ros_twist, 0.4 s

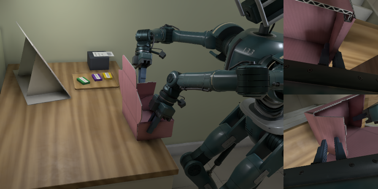R 487 -102 933, 15 57 -81, -4 82 57, 19. L 510 117 847, 42 2 -91, -5 100 0, 9. Base. Camera 837 1043 1464, -27 -86 -44, -96 26 7

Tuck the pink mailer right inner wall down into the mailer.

right_twist: {linear: {x: 0.000, y: 0.019, z: -0.065}, angular: {x: 0.01, y: 0.01, z: -0.01}}
right_gripper: {position: 0.052}
left_twist: {linear: {x: 0.000, y: 0.000, z: 0.000}, angular: {x: 0.00, y: 0.00, z: 0.00}}
left_gripper: {position: 0.006}
cmd_vel: {linear: {x: 0.000, y: 0.000}, angular: {z: 0.000}}
